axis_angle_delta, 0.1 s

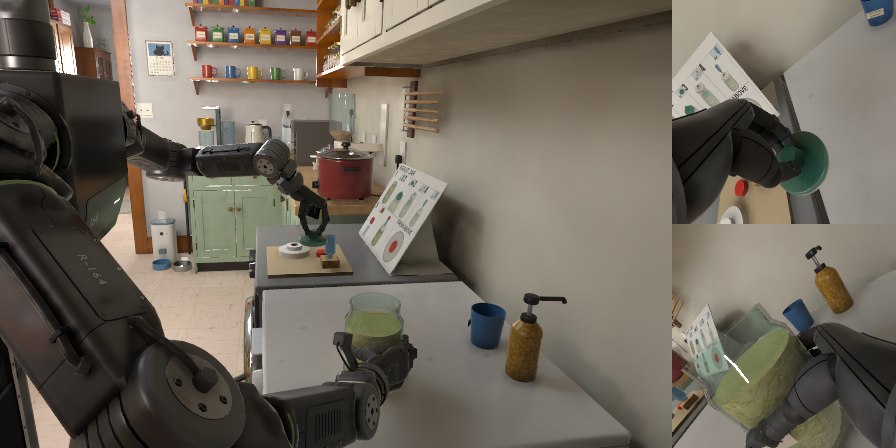R 532 -32 927, -2 98 -17, 100 2 0, 81, tips 13 -15 101, 17 93 103, 3 91 105, -11 90 102, -24 85 87. L 484 345 1021, 0 0 -100, -99 -15 0, 13, tips 12 -26 104, 20 -52 105, 4 -53 105, -9 -35 47, -18 -35 43. Base. Camera 314 -678 1324, 21 94 -26, 98 -21 2

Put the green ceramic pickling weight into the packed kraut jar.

right position: 0.0 0.1 0.0; rotation: -0.21 0.97 -0.08 0.2; gripper: 8.0; thumb: 0.0 1.1 0.3; index: -0.1 -1.0 0.4; middle: 0.0 -0.6 0.1; ring: 0.0 -0.5 0.1; little: 0.0 0.0 0.0
left position: 0.9 -6.9 2.0; rotation: -0.02 -0.03 -1.00 11.5; gripper: 0.1; thumb: 0.2 -1.8 -0.6; index: -0.2 1.0 -0.4; middle: 0.0 0.9 -0.4; ring: 0.0 0.0 0.0; little: 0.0 0.0 0.0
base: 0.0 0.0 0.0
